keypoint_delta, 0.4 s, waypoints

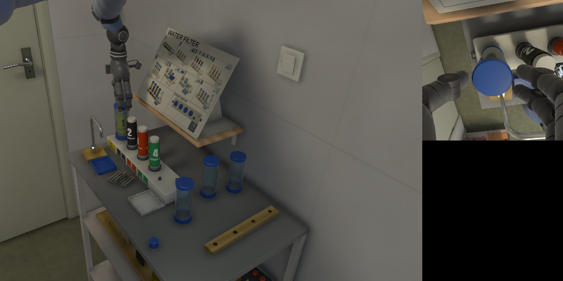R -302 606 1274, 0 100 0, 44 0 -90, 62, tips 0 -43 177, 15 41 178, -15 41 178. Base. Camera 814, 4 51 86, 100 -8 0

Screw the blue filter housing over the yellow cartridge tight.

R500501500453500447548500551i500500500m500500500 B500500500
